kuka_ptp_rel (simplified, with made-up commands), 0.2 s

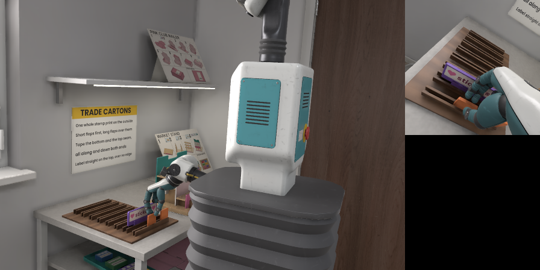R joints 0 7 105 9 -67 13, 454 -246 75, 3 17 -98, 99 -14 1, 14, tips 15 33 124, 23 62 125, 6 62 125, -10 40 66, -22 40 59. Torso joints 451. Base. Camera -242 906 575, 40 -90 -15, -91 -41 6

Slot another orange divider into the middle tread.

PTP_REL {A1 -1.27, A2 -0.23, A3 -0.14, A4 -0.48, A5 2.96, A6 -0.13}
